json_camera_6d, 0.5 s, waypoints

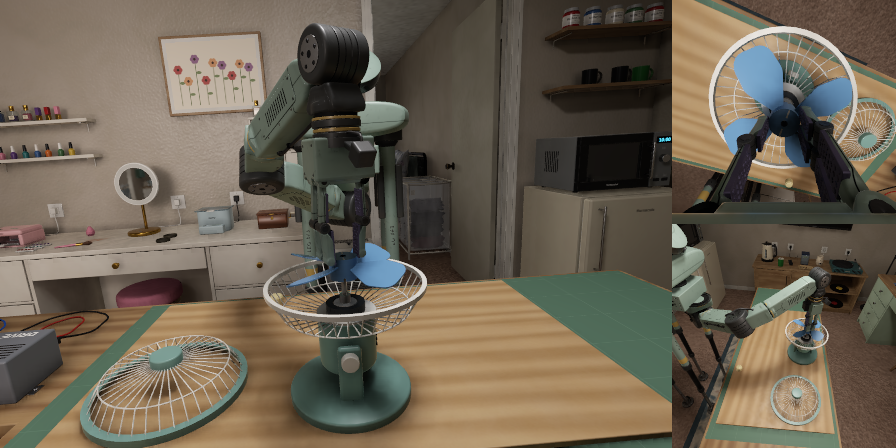R 9 31 501, 5 98 21, -92 13 -37, 38. Base. Camera 366, -6 -98 -21
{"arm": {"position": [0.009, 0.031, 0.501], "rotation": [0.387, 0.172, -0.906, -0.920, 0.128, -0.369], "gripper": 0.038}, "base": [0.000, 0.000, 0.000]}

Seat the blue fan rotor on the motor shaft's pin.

{"arm": {"position": [0.009, 0.043, 0.504], "rotation": [0.387, 0.172, -0.906, -0.921, 0.128, -0.369], "gripper": 0.023}, "base": [0.000, 0.000, 0.000]}
